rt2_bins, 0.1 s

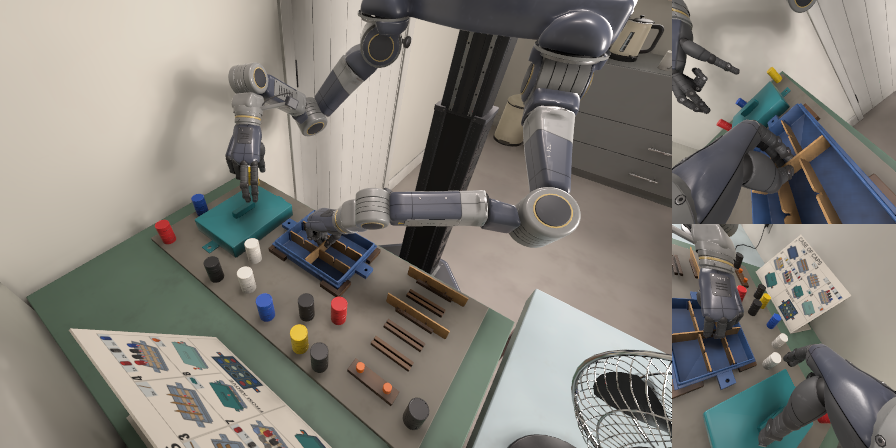R 497 -277 171, 0 -1 -100, 82 58 -1, 96, tips 15 -12 123, 23 106 124, 6 106 125, -10 40 66, -21 39 59. L 461 -88 53, 3 -10 -99, 7 99 -10, 0, tips 15 -39 124, 23 -52 125, 5 -51 126, -10 -43 56, -21 -39 53. Base. Camera 888 269 656, -57 -43 -70, -62 79 2

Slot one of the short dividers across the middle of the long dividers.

0 128 128 128 128 128 128 0 128 128 128 128 128 128 128 128 128 128 128 128 128 128 128 128 128 127 128 128 128 255 128 128 128 128 128 128 128 128 128 128 128 128 128 128 128 128 128 128
